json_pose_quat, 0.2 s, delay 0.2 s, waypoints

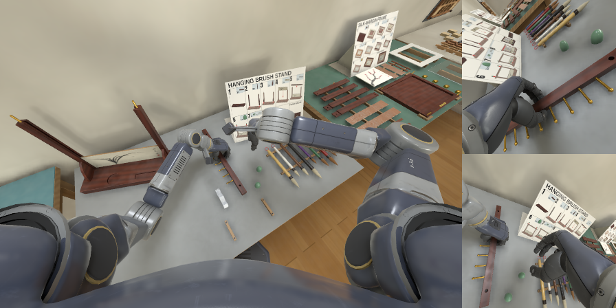R 442 -80 220, -1 0 -100, 100 0 -1, 28, tips 15 25 125, 24 68 126, 6 68 126, -10 40 66, -22 39 60. L 500 46 20, 0 0 -100, -49 87 0, 19, tips 15 -29 124, 24 -64 125, 6 -64 125, -10 -40 61, -21 -40 55. Base. Head 0 57. Camera 104 0 675, 54 0 -84, 0 -100 0
{"right": {"position": [0.442, -0.080, 0.220], "rotation": [0.004, -0.707, -0.708, 0.001], "gripper": 0.028, "thumb": [0.015, 0.025, 0.125], "index": [0.024, 0.068, 0.126], "middle": [0.006, 0.068, 0.126], "ring": [-0.010, 0.040, 0.066], "little": [-0.022, 0.039, 0.060]}, "left": {"position": [0.500, 0.046, 0.020], "rotation": [0.001, 0.254, -0.967, -0.001], "gripper": 0.019, "thumb": [0.015, -0.029, 0.124], "index": [0.024, -0.064, 0.125], "middle": [0.006, -0.064, 0.125], "ring": [-0.010, -0.040, 0.061], "little": [-0.021, -0.040, 0.055]}, "base": [0.000, 0.000, 0.000], "head": [-0.001, 1.001]}

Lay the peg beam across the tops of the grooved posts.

{"right": {"rotation": [0.003, -0.710, -0.704, 0.001], "little": [-0.021, 0.039, 0.060]}, "left": {"position": [0.500, 0.046, 0.065], "rotation": [-0.002, 0.256, -0.967, -0.001], "gripper": 0.005, "thumb": [0.016, -0.042, 0.120], "index": [0.023, -0.057, 0.123], "middle": [0.005, -0.057, 0.123], "ring": [-0.010, -0.041, 0.057], "little": [-0.021, -0.040, 0.053]}, "base": [0.000, 0.000, -0.001], "head": [0.000, 0.998]}
